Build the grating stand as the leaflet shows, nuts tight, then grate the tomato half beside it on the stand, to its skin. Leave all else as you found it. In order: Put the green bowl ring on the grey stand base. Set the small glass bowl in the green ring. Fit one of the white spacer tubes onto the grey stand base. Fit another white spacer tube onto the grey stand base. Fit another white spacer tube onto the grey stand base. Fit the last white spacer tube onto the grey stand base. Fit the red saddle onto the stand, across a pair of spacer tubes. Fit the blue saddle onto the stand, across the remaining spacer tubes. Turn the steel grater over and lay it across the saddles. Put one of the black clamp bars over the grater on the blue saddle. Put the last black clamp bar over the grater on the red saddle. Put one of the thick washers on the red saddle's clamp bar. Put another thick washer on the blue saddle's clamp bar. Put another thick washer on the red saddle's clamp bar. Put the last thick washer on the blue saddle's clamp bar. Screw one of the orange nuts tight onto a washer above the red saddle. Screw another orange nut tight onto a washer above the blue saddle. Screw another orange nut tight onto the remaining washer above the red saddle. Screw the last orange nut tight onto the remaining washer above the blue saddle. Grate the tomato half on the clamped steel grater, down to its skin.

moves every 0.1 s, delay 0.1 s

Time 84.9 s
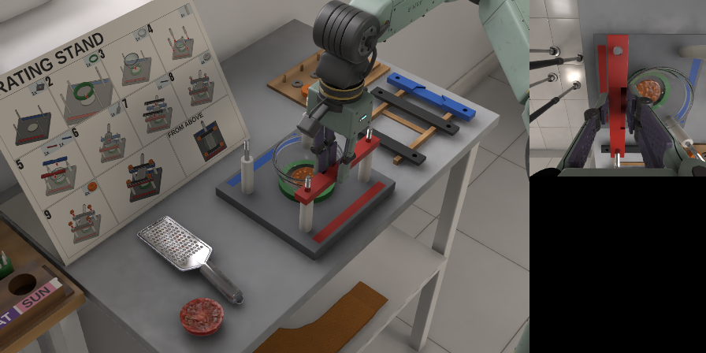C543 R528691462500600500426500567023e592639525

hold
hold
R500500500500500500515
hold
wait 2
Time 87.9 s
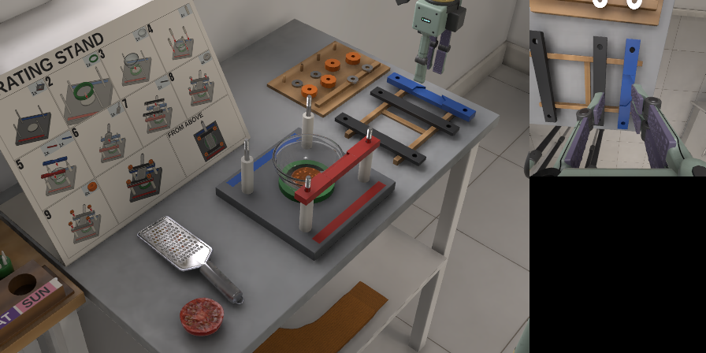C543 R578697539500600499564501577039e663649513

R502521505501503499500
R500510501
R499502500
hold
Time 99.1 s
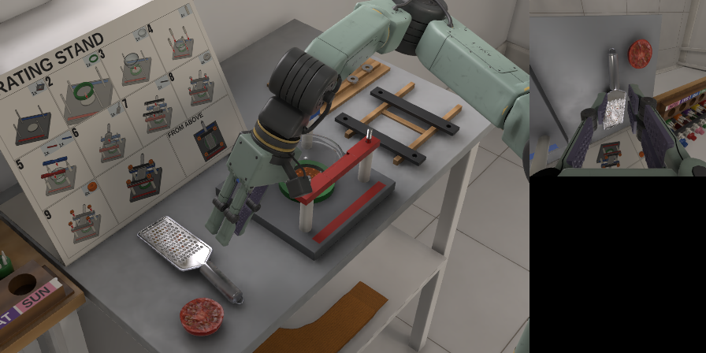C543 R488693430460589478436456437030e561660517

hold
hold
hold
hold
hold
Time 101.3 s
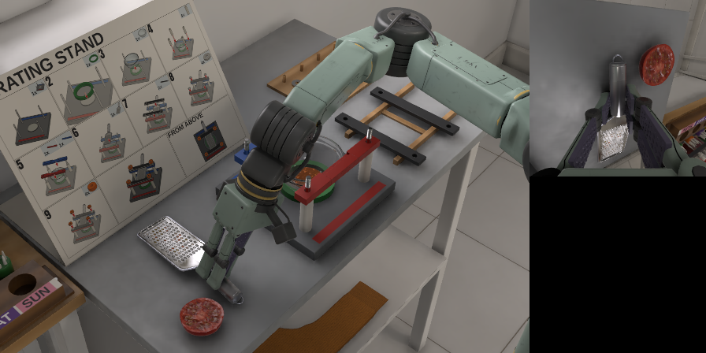C543 R484711427462590478437457435021e557668515

hold
hold
R500493500
R500485501e499497499
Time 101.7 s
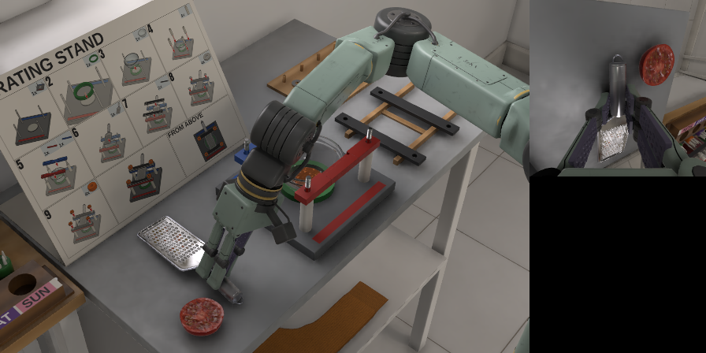C543 R484711427462590478437457435021e557667515

R500483502502497497500e496491497
R501486503506494492500e489483491
R501490504510491488500e481478483
R501493505513489485500
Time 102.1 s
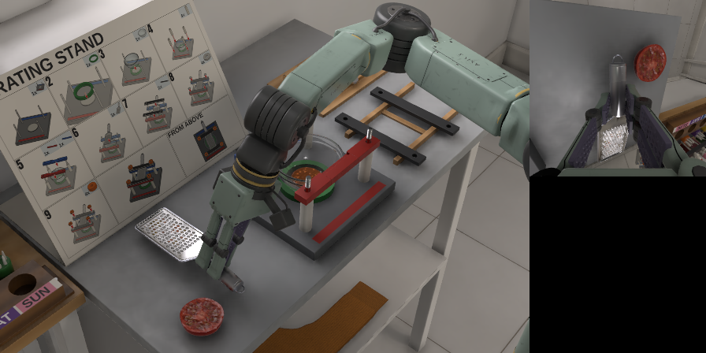C543 R484705428470593480438465429021e553661511

R501494507517486482500
R502494508520484481500
R502494509523482482500
R501494509525481483500e475463455
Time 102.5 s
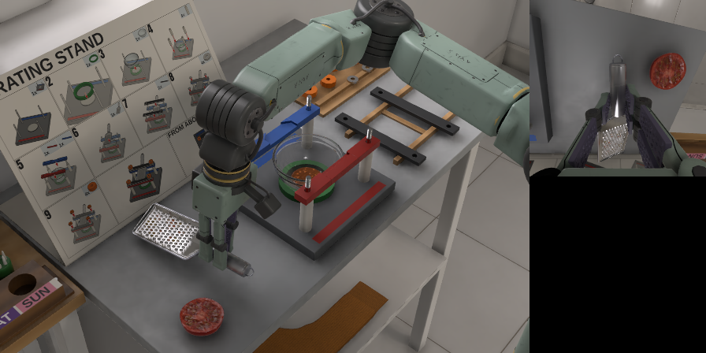C543 R484703431494600497448495415021e544654502

R501495509526481485500e477467453
R501496510526481487500e482470454
R501498510527480488500e485475455
R500497510528480490500e487483458
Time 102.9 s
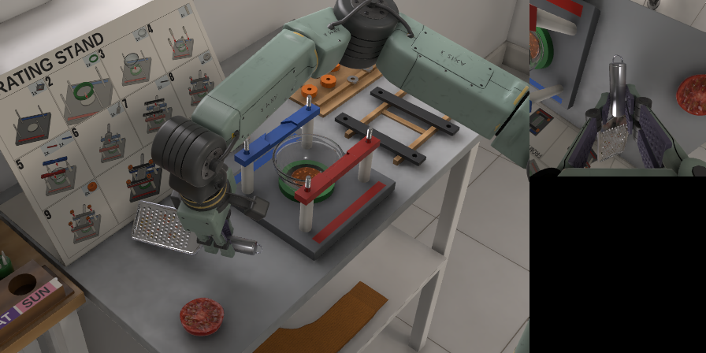C543 R485701435513591539480541411021e534638478

R499498509528479493500e489491464
R499499509528480495500e493489466
R499498508528479496500e496483464
R499498507528478498500e499482465
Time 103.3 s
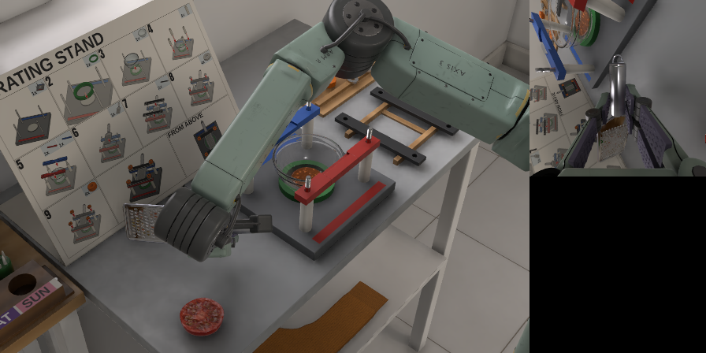C543 R485700439507570571506571429021e531635467

R499498508527478500500e500485469
R499498508527479501500e500489472
R498498506525480502500e500491474
R498499504521482503500e501493477
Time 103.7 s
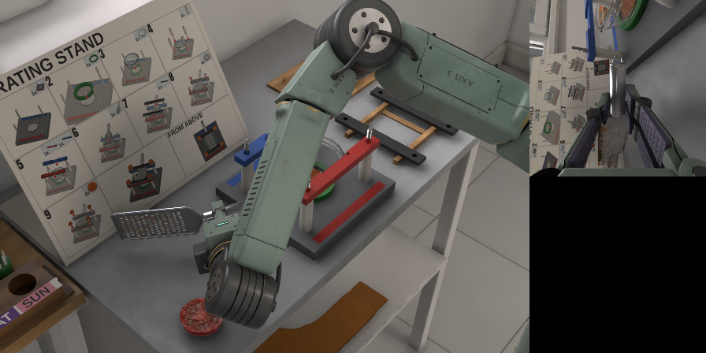C543 R484699442478532592524593473021e531627451

R499500504517485504500e501495481
R500502504514488503500e500499484
R500510502508492502500e496506488
R500518500504496501500e493513492
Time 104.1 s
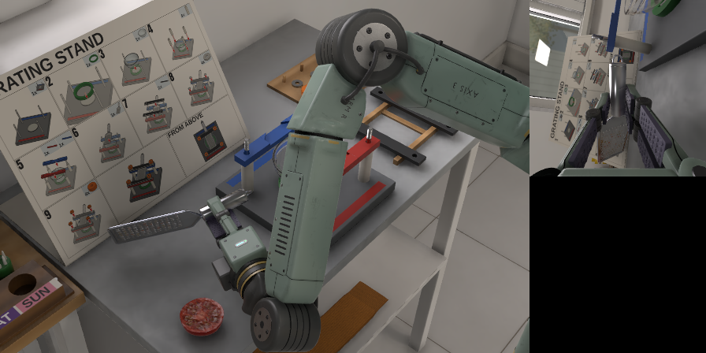C543 R484699444458508590523597501021e530627444

R500514500
R500506500
hold
hold
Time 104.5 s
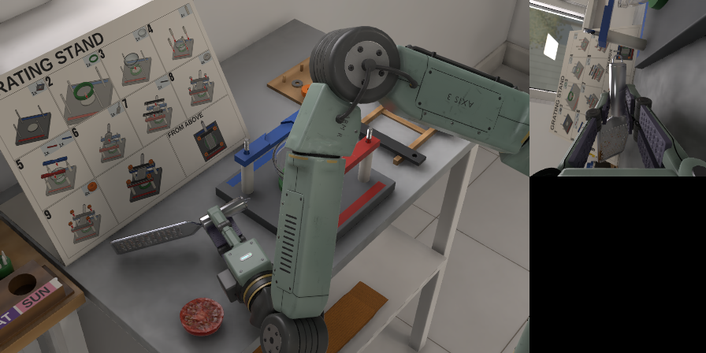C543 R483704444456507590522597504021e529630443

hold
R500501500
R500502500
R500504500500500501500
R500505500
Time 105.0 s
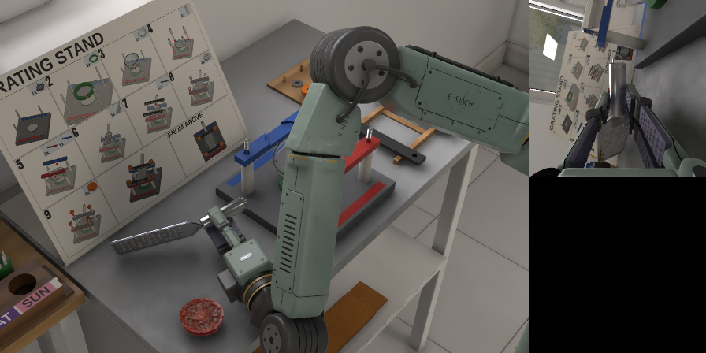C543 R483705444456507590522597504021e528631443

R500504500
hold
hold
R500500500500500499519
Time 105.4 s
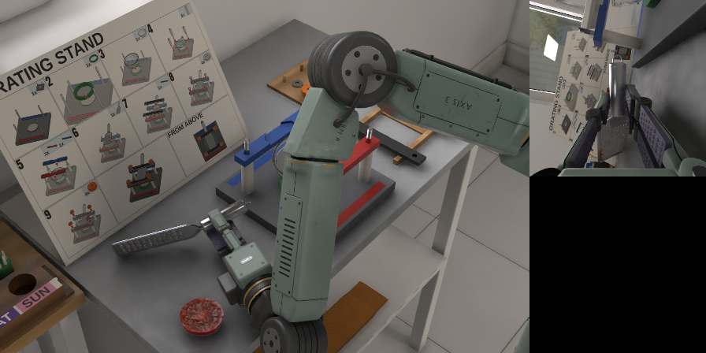C543 R484706444456506590521598504021e528632443

hold
hold
hold
hold
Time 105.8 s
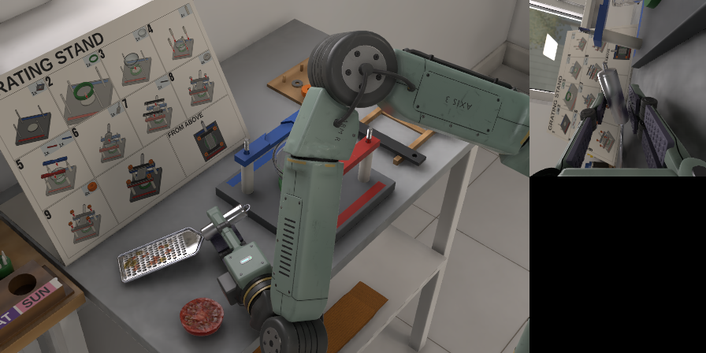C543 R484706444456507590522598504040e528632443

hold
hold
R500500500498501499500
R500501500496502497500
R499501500493504494500
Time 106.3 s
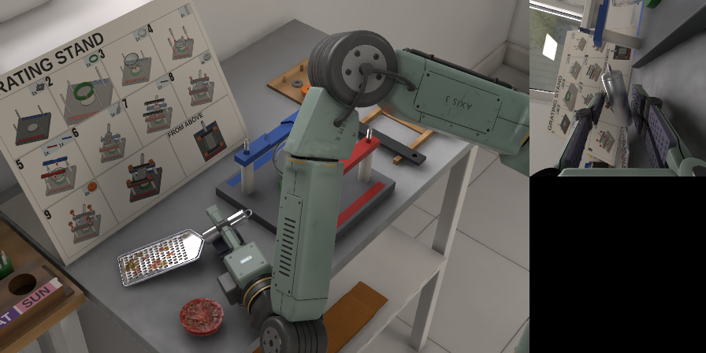C543 R483706444457509590523597502040e528631444

R499502499490505492500e502497517
R499502499487507490500e502500525
R499503500485508489500
R499502500482509488500
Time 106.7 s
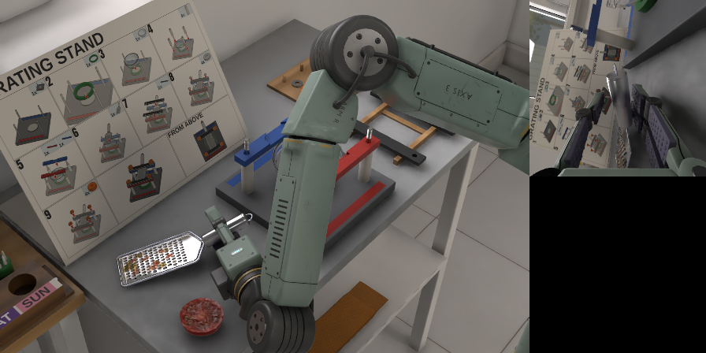C543 R483707444467528590535593484040e530630452

R500501500481508489500
R500501500480508490500
R499502501479507491500e506503532
R499502501479507491500e505511537
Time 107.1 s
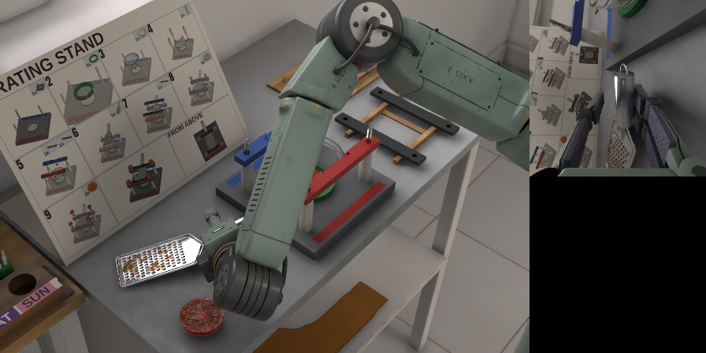C543 R483708443484555582545578456040e532628463

R500502503479507491500
R500503502479507491500
R500503502479507491500
R499504502479507492500
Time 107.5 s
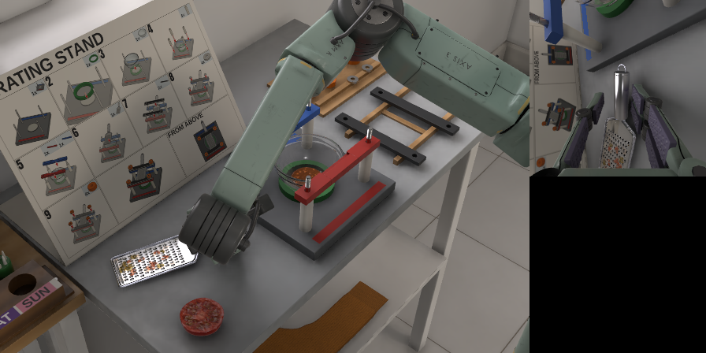C543 R483709444500579561548554431040e535632476

R499504502480507492500
R500504502480507491500
R500504502480506492500
R500503502481506493500
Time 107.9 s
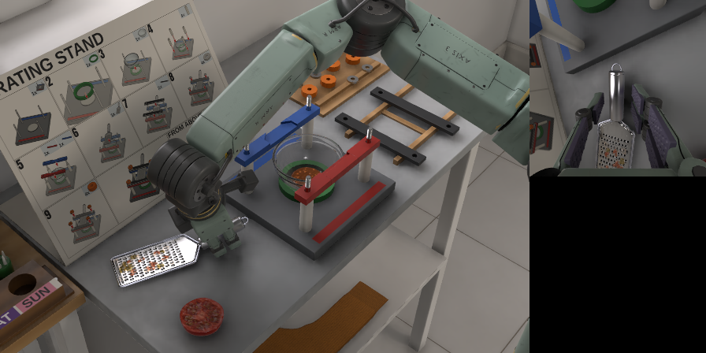C543 R483710445516592535545525414040e538638486

R500502502484505493500
R500502501489504495500
R500502501492503497500
hold
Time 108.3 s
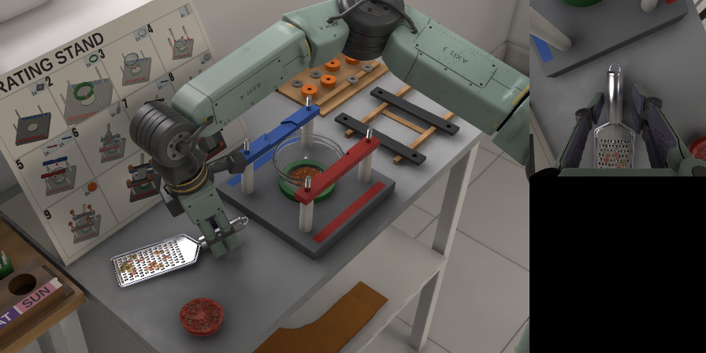C543 R483711446526596514540503408040e539643491

hold
hold
R497501502501500499500
R494501503501501498472
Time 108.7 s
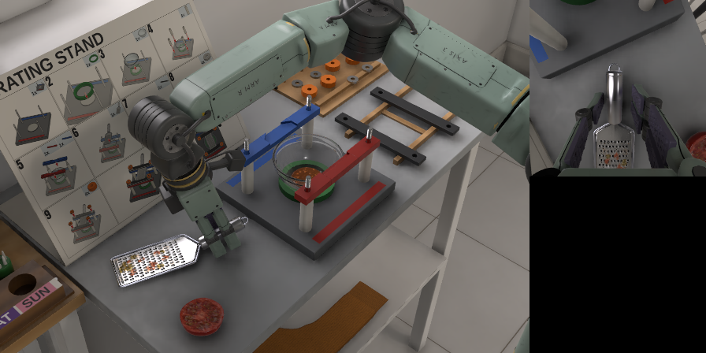C543 R483711446527596511539500408040e539644491

R495501502
hold
hold
hold
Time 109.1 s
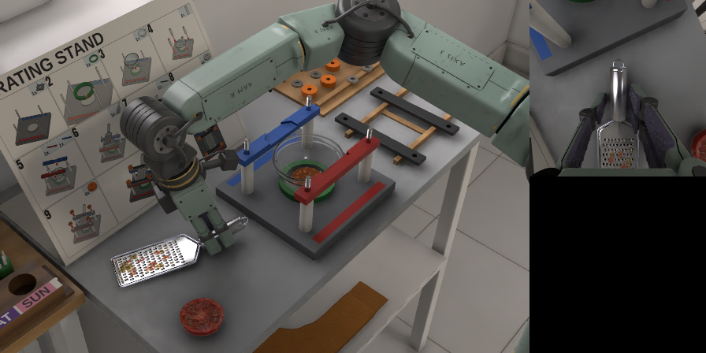C543 R481711446528595512538500408025e538644490

hold
hold
hold
hold
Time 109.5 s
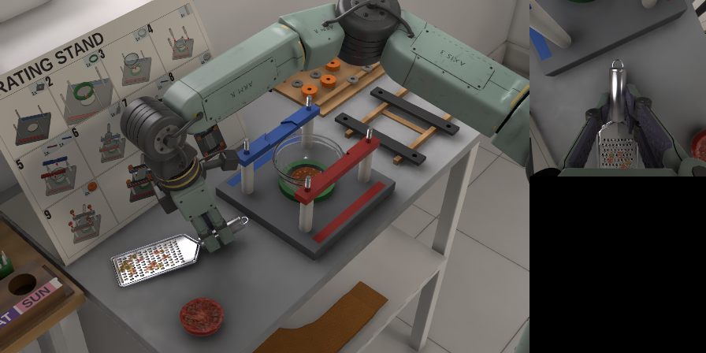C543 R481711446528595512538500408021e538644490

hold
R500493500
R500484500
R500471500500501500500
R500461502500504500500
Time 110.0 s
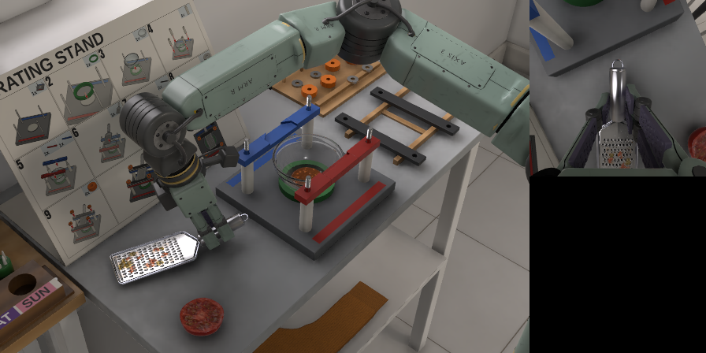C543 R481707446528595512538500408021e539641489

R501459504500511500500
R503461507500518500500e510480501
R504470509500524500500e512483505
R505480510500528500500e513488510
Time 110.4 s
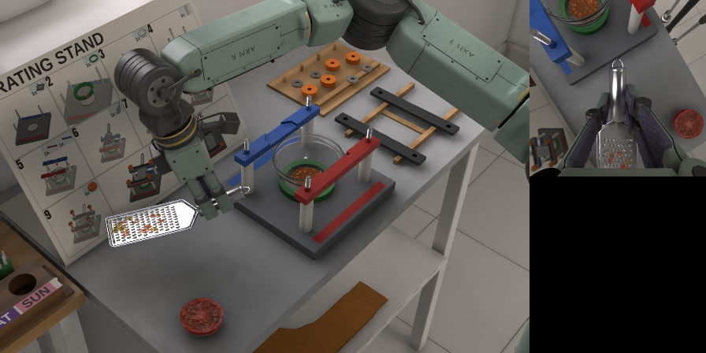C543 R482691448530595506520500402021e542634490

R505485512500532500500e515490513
R505485512500534500500
R505484512500534501500
R505484512500534501500e518497518
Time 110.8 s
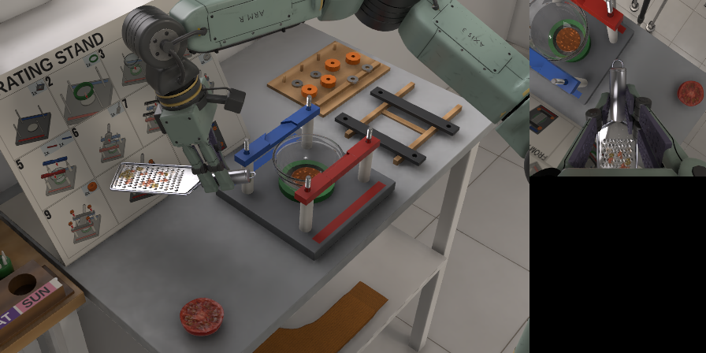C543 R484684453530595492474500403021e549630496

R505484513500534500500e518500519
R505485513500534500500e518503520
R504485512501534500500e520501519
R504486512501535500500e520504519
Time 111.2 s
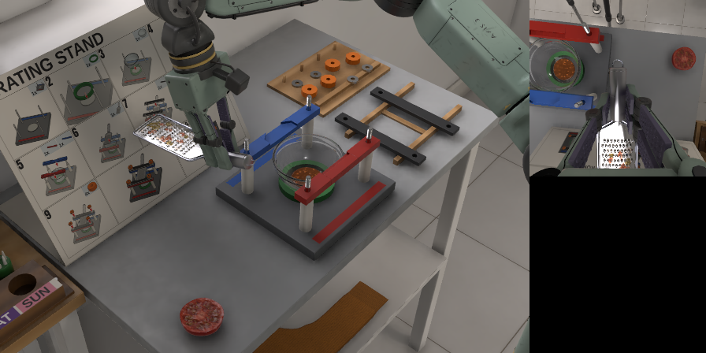C543 R486677459522596480431500427021e557630504

R505489513500534500500e520507520
R505492513500534500500e522507520
R505495513500534500500e521507518
R504497513501534499500e522506516
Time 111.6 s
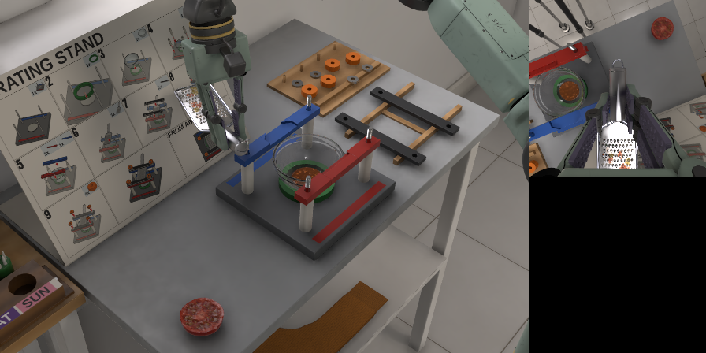C543 R488673464510596472405501469021e566632512

R504500513501534499500e522507516
R504500513501534500500e523505515
R505500513500535500500e523507514
R505499513500534500500e521505511
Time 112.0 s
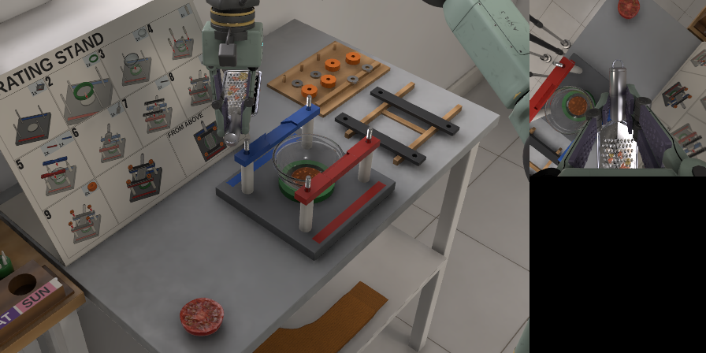C543 R489673469496596472402501519021e576635519

R505500513500534499500e519506510
R505501514501534499500e518504509
R505502514501534499500e519500507
R504503514500534499500e516502506
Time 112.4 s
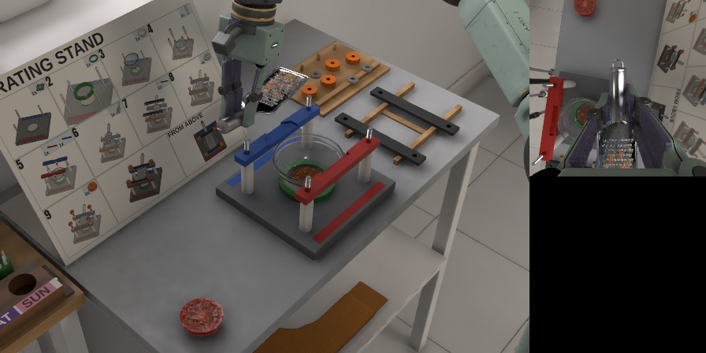C543 R491673475484596477422502563021e584637522

R505505514500535499500e516500505
R505507514500535499500e516496503
R505507513501534499500e512499503
R505507513501534500500e510499502
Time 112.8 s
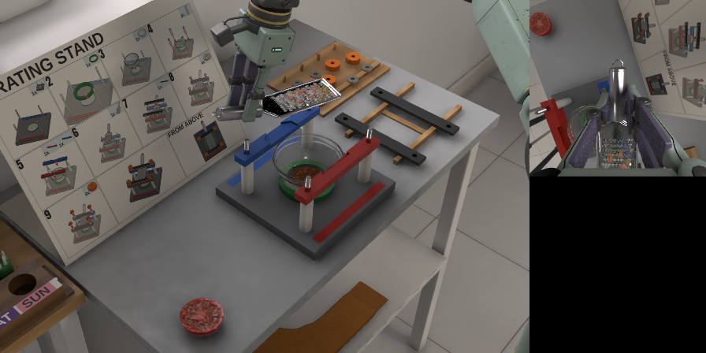C543 R493675481475596488463502593021e590637524

R505508514500534499500e507501502
R506508514500534499500e505502502
R505508514500534499500e503499500
R505507513500534499500e499503501
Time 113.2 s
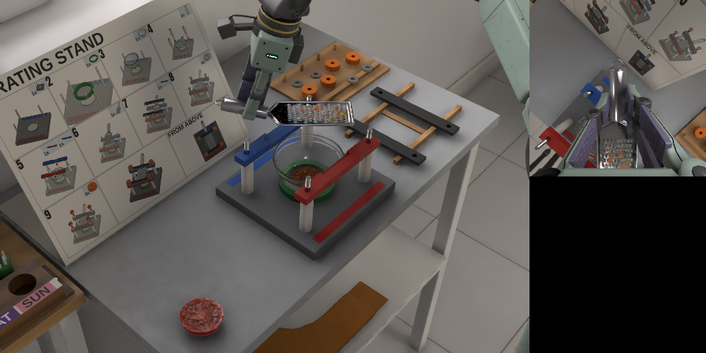C543 R496679487473596501511502599021e592637525

R505506513500532499500e498503501
R505506511500528500500
R504506509500524500500
R503505507500519499500
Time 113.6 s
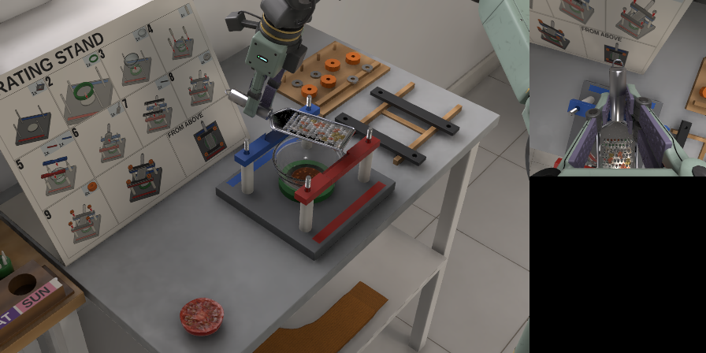C543 R498682492476596512552502585021e592636525

R502508506500514499500
R502510504500509500500
R501507501
R500502500
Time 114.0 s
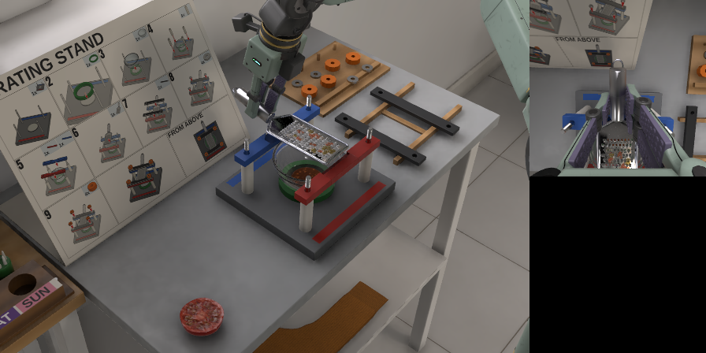C543 R498685494479596516566502575021e592635524

hold
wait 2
R500501500500501499500
R500502500
R500504500
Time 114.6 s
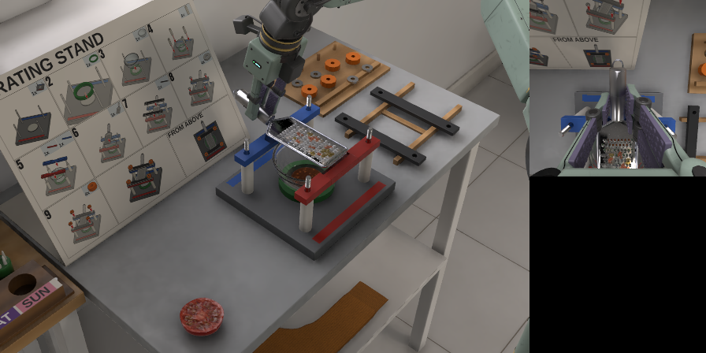C543 R498685494479596516567502574021e592635524

R500504500500500499500
R500505500
R500504500500500499500
R500504500
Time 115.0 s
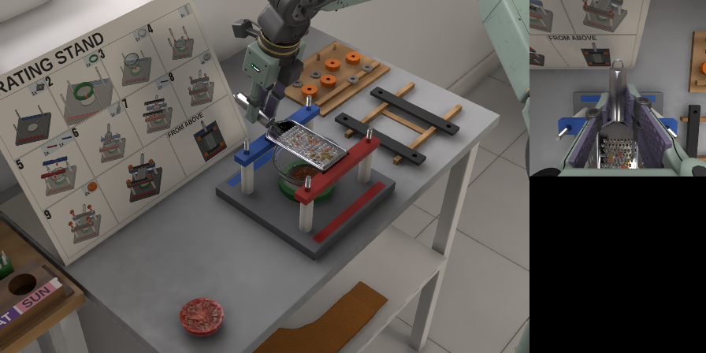C543 R498687494481597517567501574021e591636524

R500504500
R500504500
hold
R500500500
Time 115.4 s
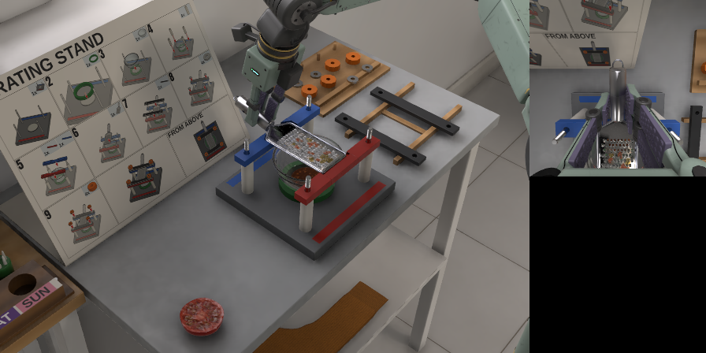C543 R498689494481597517567501574021e590636524

hold
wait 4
R500500500500500500513
hold
hold
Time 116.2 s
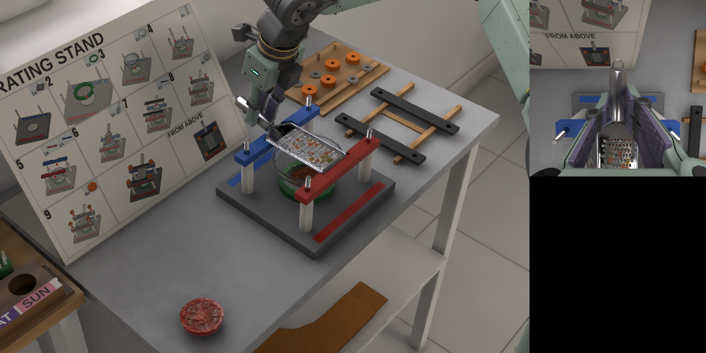C543 R498689494481597517567501574023e591636524

hold
hold
hold
R500497500
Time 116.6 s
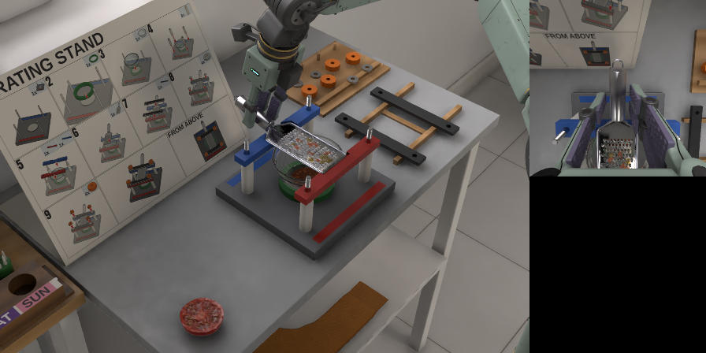C543 R498689494481597517567501574034e591636524

R500491500
R504483501e502499500
R511475504499500499500e505505503
R521473509498500497503e513506505
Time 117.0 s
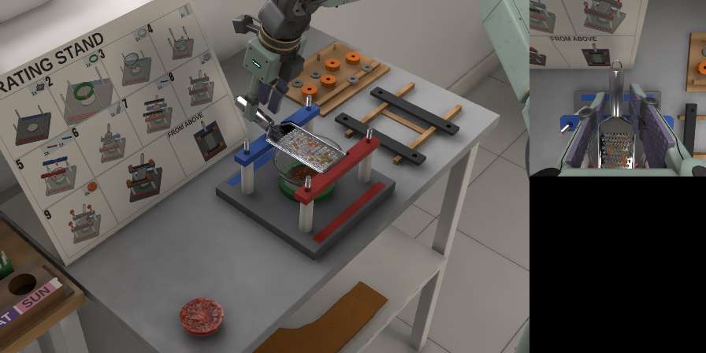C543 R500682495481597516567501574034e592636525

R532474514496500496500
R542478518495500495500
R546482519495500494500
R547491519496500494500
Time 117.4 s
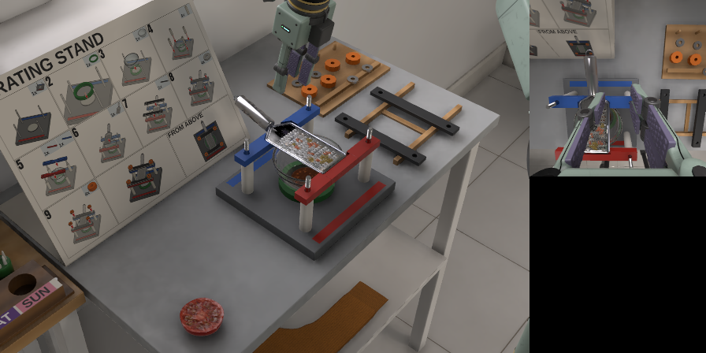C543 R513673500486598511567501574037e601637526

R547503520496500494500
R546516519495500494500e542511502
R540528516495500494500e541508499
R535536514496500495500e537511498
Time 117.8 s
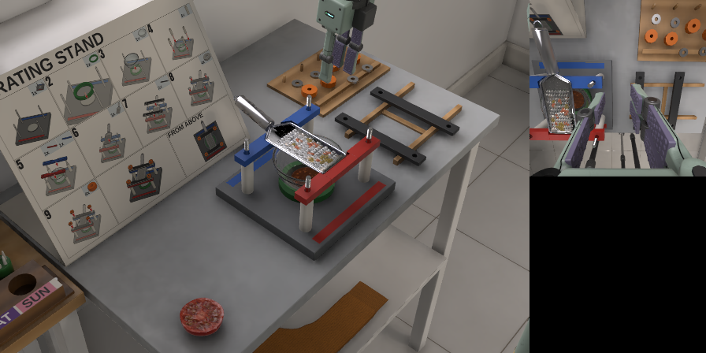C543 R534678509495600504567501574037e622640527

R530541512497500496500e531520500
R525544510498500497500e524524501
R517544507498500498500e517525502
R510540504499500498500
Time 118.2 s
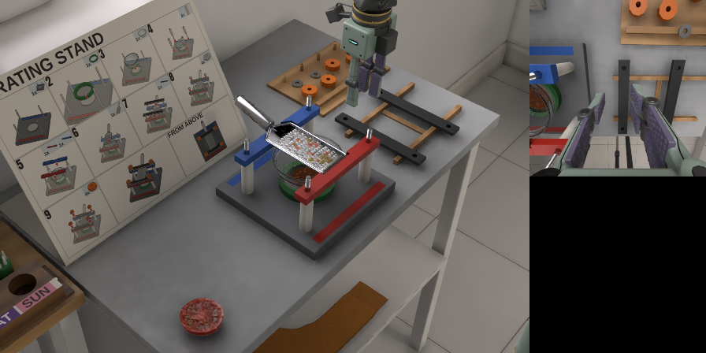C543 R545696514499600500567500574037e633650528

R505533502
R502522500
R500509500
hold
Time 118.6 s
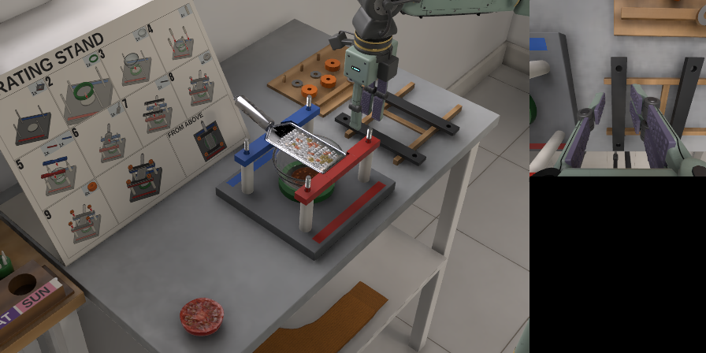C543 R546706514500600500567500574037e635654528

hold
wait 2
R501505500
R501510501
R500512501
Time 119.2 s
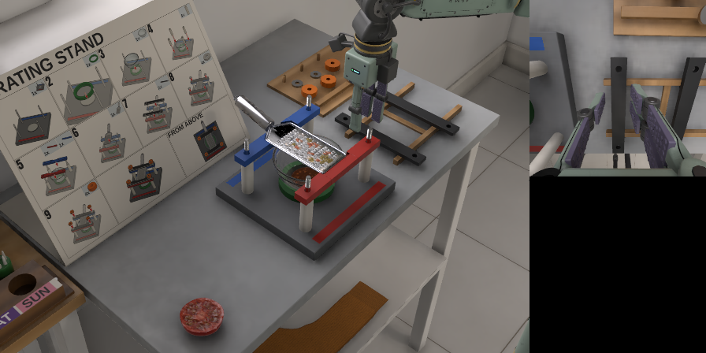C543 R546708514500600500567500574037e635655528

R500512501
R500508500
hold
hold
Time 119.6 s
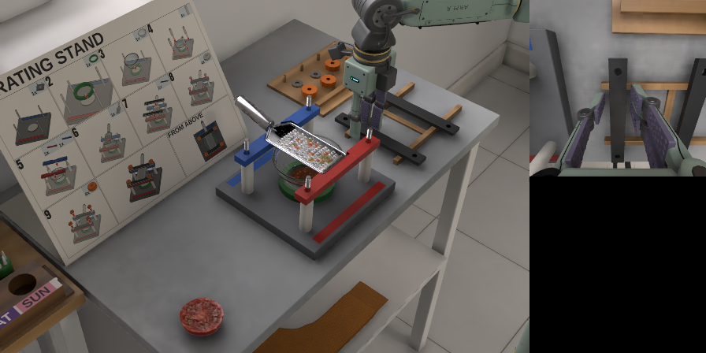C543 R546711514500600500567500574037e635657528

R500499500500500500463
hold
hold
hold
hold
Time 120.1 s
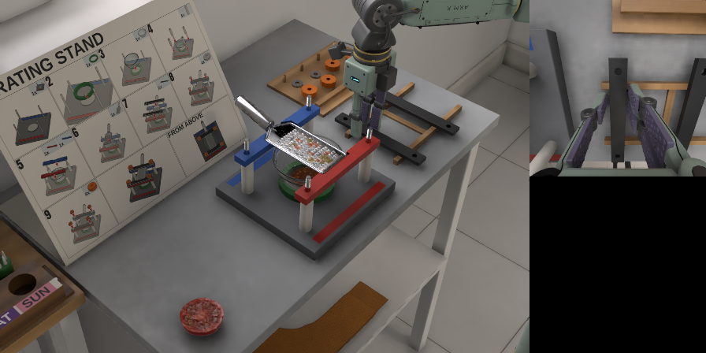C543 R546711514500600500567500574024e635657528

hold
hold
hold
hold
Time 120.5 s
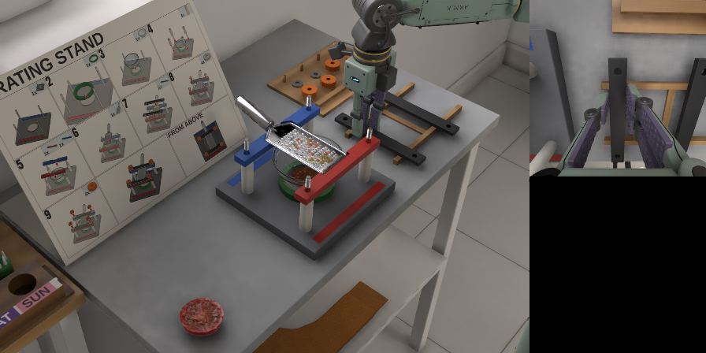C543 R546711514500600500567500574023e635657528

hold
R500494500
R499486500
R498474499500499500500
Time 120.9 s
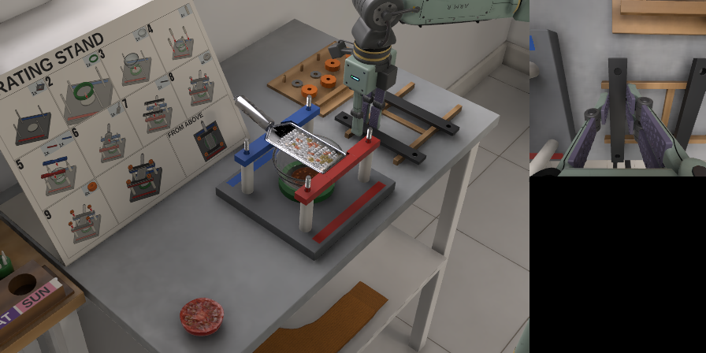C543 R546708514500600500567500574023e635655528

R496464497500496500500
R493457494500492500500
R487453491500488500500e485465495
R482458487500482500500e478465495
